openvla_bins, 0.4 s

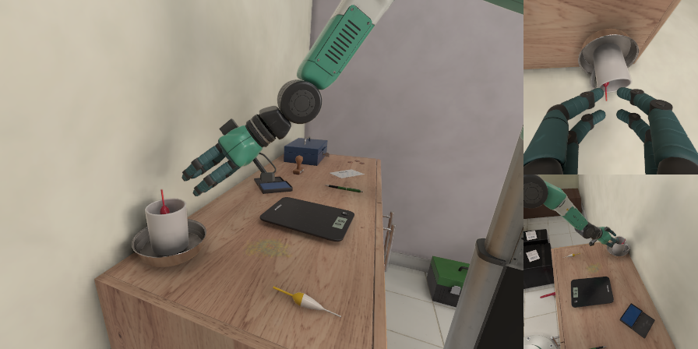R -130 14 513, -78 59 21, -17 12 -98, 18, tips 18 -17 146, 18 17 147, -18 16 147, -18 -16 146. Camera 337, 1 -95 -31

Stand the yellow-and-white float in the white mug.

152 147 111 121 148 88 36 128 128 128 128 128 128 128 128 128 128 128 128
